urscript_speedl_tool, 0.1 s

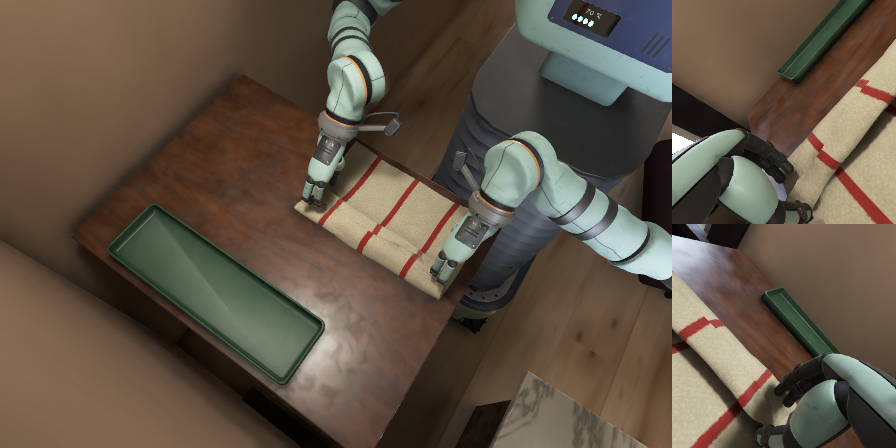R -7 666 389, 0 100 0, -57 0 -82, 34, tips 13 16 105, 19 63 106, 3 62 106. L 192 666 257, 0 100 0, 57 0 82, 33, tips 13 -16 105, 18 -62 106, 3 -62 106. Base. Camera 703, 2 90 44, 100 -2 0

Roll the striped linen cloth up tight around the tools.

speedl(in_tool([0.000, -0.095, 0.004, 0.00, 0.00, 0.00]), a=5) # right
rq_move(121) # right
set_thumb([0.000, 0.018, 0.005]) # right
set_index([0.000, 0.000, 0.000]) # right
set_middle([0.000, 0.000, 0.000]) # right
speedl(in_tool([0.000, 0.087, 0.003, 0.00, 0.00, 0.00]), a=5) # left
rq_move(121) # left
set_thumb([0.004, -0.014, -0.002]) # left
set_index([0.009, 0.012, 0.005]) # left
set_middle([0.000, 0.000, 0.000]) # left
set_base([0.000, 0.000, 0.00])
